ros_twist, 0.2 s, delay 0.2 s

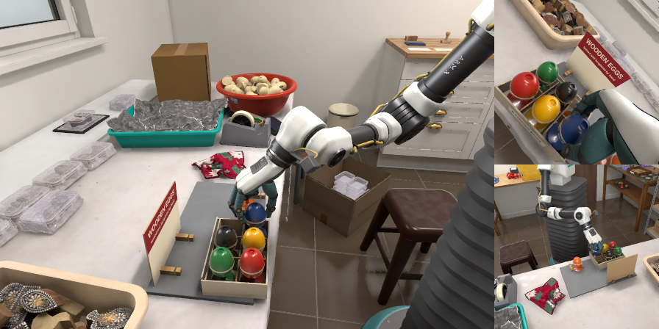R 450 -413 97, 0 2 -100, 90 -43 -1, 40, tips 15 18 124, 24 74 125, 7 73 125, -10 43 56, -22 42 51. Base. Camera 759 5 546, -49 -70 -52, -81 58 -2

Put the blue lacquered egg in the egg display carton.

twist: {linear: {x: -0.001, y: 0.002, z: -0.027}, angular: {x: 0.00, y: 0.00, z: 0.00}}
gripper: {position: 0.025}
thumb: {thumb_x: 0.000, thumb_y: 0.000, thumb_z: 0.000}
index: {index_x: 0.000, index_y: 0.000, index_z: 0.000}
middle: {middle_x: 0.000, middle_y: 0.000, middle_z: 0.000}
ring: {ring_x: 0.000, ring_y: 0.000, ring_z: 0.000}
little: {little_x: 0.000, little_y: 0.000, little_z: 0.000}
cmd_vel: {linear: {x: 0.000, y: 0.000}, angular: {z: 0.00}}
